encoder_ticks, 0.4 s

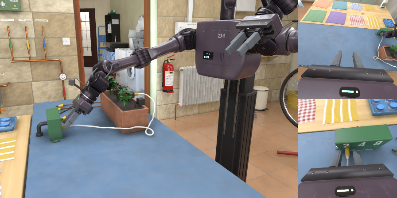R joints 69 20 -67 46 -39 -41 -82, 797 -208 875, 65 -16 -74, -24 -97 0, 34. L joints 149 90 -110 124 -76 3 -66, 494 333 1180, 74 -19 -65, -25 -97 0, 34. Torso joints 697. Base. Camera 1086 699 1222, -60 -76 -27, -79 62 0
2834,2271,1287,2568,1604,1576,1112,34,3743,3075,797,3464,1186,2087,1299,34,697,0,0,2048

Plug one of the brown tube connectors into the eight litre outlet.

2866,2310,1341,2670,1484,1510,1174,34,3743,3075,797,3465,1186,2087,1298,34,697,0,0,2048
